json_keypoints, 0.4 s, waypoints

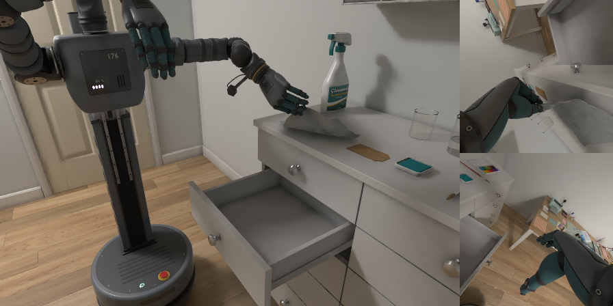R 444 65 1096, 0 0 -100, 100 0 0, 96, tips 15 -12 123, 21 106 124, 4 106 125, -13 107 122, -28 104 102. L 459 445 938, 29 81 -50, -83 47 29, 0, tips 15 -43 126, 21 -54 127, 4 -50 127, -13 -47 122, -28 -49 110. Camera 1058 -113 1196, -79 43 -44, 50 87 -3
{"right": {"points": [444.7, 65.5, 1216.3, 386.4, 65.5, 1096.5, 502.4, 65.3, 1096.2], "thumb": [14.9, -12.0, 123.1], "index": [21.1, 105.6, 124.2], "middle": [3.9, 106.3, 125.3], "ring": [-12.6, 106.7, 121.6], "little": [-28.2, 104.3, 102.2]}, "left": {"points": [424.1, 346.9, 998.6, 450.4, 449.4, 941.0, 467.0, 439.9, 935.2], "thumb": [15.3, -42.5, 125.6], "index": [21.1, -54.5, 126.8], "middle": [3.9, -50.0, 127.0], "ring": [-12.5, -47.1, 121.9], "little": [-27.9, -49.3, 109.5]}}

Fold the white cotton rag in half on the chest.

{"right": {"points": [444.6, 65.3, 1216.4, 386.5, 65.5, 1096.5, 502.5, 65.2, 1096.4]}, "left": {"points": [395.0, 358.9, 1002.3, 418.5, 463.2, 946.9, 437.4, 456.2, 945.5], "thumb": [15.2, -52.2, 122.6], "index": [21.1, -46.5, 123.8], "middle": [4.2, -46.2, 124.3], "ring": [-12.5, -47.9, 121.9], "little": [-27.8, -49.3, 109.5]}}
